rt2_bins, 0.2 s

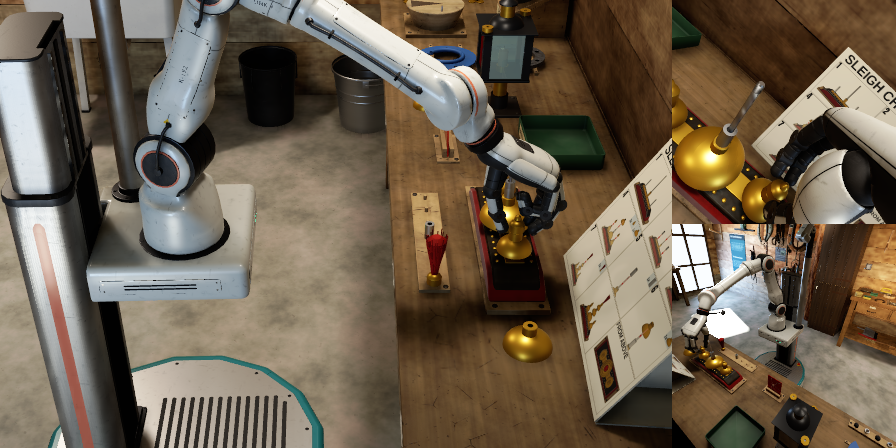R 661 -126 127, 0 -1 -100, 99 11 0, 30, tips 21 41 177, 34 92 178, 9 92 177, -14 57 94, -30 56 85. Base. Camera 326 -1452 1040, 1 82 -57, 100 -2 -1

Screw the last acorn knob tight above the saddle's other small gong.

0 128 128 128 129 128 165 199 128 128 128 128 128 128 128 128 128 128 128 128 128 128 128 128 128 128
